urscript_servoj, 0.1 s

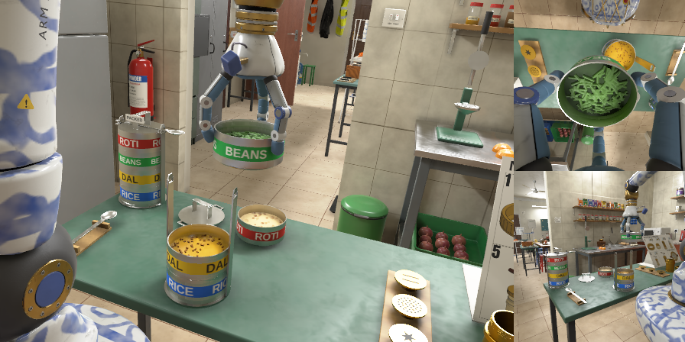R joints 0 3 -9 101 0 76 -73, 432 -56 297, 1 -1 -100, 43 90 0, 104, tips 0 -64 147, 51 28 147, -51 28 147. Torso joints 496. Base. Camera -127 -288 474, 87 33 -37, 39 -92 9
servoj([-0.0071, 0.0456, -0.1604, 1.7691, 0.0037, 1.3187, -1.2802])
rq_move(68)
set_thumb([0.000, -0.064, 0.147])
set_index([0.051, 0.028, 0.147])
set_middle([-0.051, 0.028, 0.147])
set_torso([0.496])
set_base([0.000, 0.000, 0.0000])

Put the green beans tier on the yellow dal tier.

servoj([-0.0734, -0.0015, -0.0992, 1.8454, 0.0013, 1.2959, -1.1543])
rq_move(94)
set_thumb([0.000, -0.053, 0.148])
set_index([0.032, 0.019, 0.145])
set_middle([-0.033, 0.020, 0.145])
set_base([0.000, 0.000, 0.0001])
